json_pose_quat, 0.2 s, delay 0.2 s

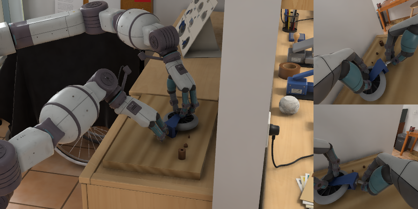R 843 -123 60, 40 40 -82, 71 -71 0, 8, tips 21 42 154, 30 68 155, 6 71 154. L 908 -16 91, 0 0 -100, -72 70 0, 21, tips 23 -36 153, 30 -78 155, 6 -77 154. Camera 984 -1633 916, -9 89 -45, 100 10 0
{"right": {"position": [0.843, -0.123, 0.060], "rotation": [0.115, -0.882, -0.365, -0.276], "gripper": 0.008, "thumb": [0.021, 0.042, 0.154], "index": [0.030, 0.068, 0.155], "middle": [0.006, 0.071, 0.154]}, "left": {"position": [0.908, -0.016, 0.091], "rotation": [0.001, -0.389, 0.921, 0.002], "gripper": 0.021, "thumb": [0.023, -0.036, 0.153], "index": [0.030, -0.078, 0.155], "middle": [0.006, -0.077, 0.154]}}

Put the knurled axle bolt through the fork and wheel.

{"right": {"gripper": 0.000, "thumb": [0.022, 0.050, 0.152], "index": [0.030, 0.067, 0.154], "middle": [0.006, 0.069, 0.154]}, "left": {"position": [0.910, -0.015, 0.092], "rotation": [0.002, -0.088, 0.996, -0.001], "gripper": 0.006, "thumb": [0.023, -0.038, 0.153], "index": [0.030, -0.077, 0.155], "middle": [0.006, -0.076, 0.154]}}
